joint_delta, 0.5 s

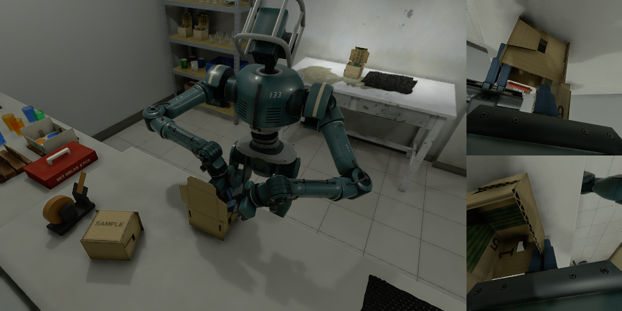R joints 82 23 -89 100 88 -68 -10, 427 31 73, 0 37 -93, -100 6 2, 2. L joints 57 37 -53 97 91 -65 -30, 512 45 128, 15 -75 -65, 97 23 -4, 0. Torso joints 491. Base. Camera 1003 312 782, -71 -34 -62, -43 90 0

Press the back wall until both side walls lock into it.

R499499501495505498496498 L502491495502490503512500 B500500500
